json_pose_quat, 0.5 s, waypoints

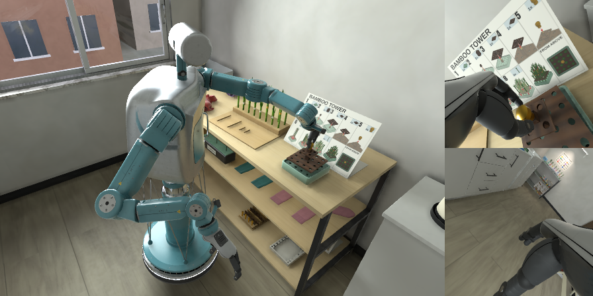R 324 -503 58, -1 -1 -100, 82 -58 0, 96, tips 15 -12 123, 21 106 124, 4 106 125. L 651 105 161, 1 0 -100, -52 -86 0, 17, tips 15 -24 124, 15 -70 125, 6 -43 73. Base. Camera 372 -1024 879, -10 81 -57, 99 14 2
{"right": {"position": [0.324, -0.503, 0.058], "rotation": [0.002, 0.888, 0.459, -0.005], "gripper": 0.096, "thumb": [0.015, -0.012, 0.123], "index": [0.021, 0.106, 0.124], "middle": [0.004, 0.106, 0.125]}, "left": {"position": [0.651, 0.105, 0.161], "rotation": [0.001, 0.964, -0.267, 0.003], "gripper": 0.017, "thumb": [0.015, -0.024, 0.124], "index": [0.015, -0.070, 0.125], "middle": [0.006, -0.043, 0.073]}, "base": [0.000, 0.000, 0.000]}

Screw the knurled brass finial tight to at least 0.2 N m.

{"right": {"position": [0.324, -0.502, 0.058], "rotation": [-0.002, 0.889, 0.459, 0.001]}, "left": {"position": [0.650, 0.105, 0.160], "rotation": [0.000, 0.965, -0.261, 0.001], "gripper": 0.010, "thumb": [0.015, -0.029, 0.124], "index": [0.015, -0.065, 0.125], "middle": [0.006, -0.043, 0.074]}}
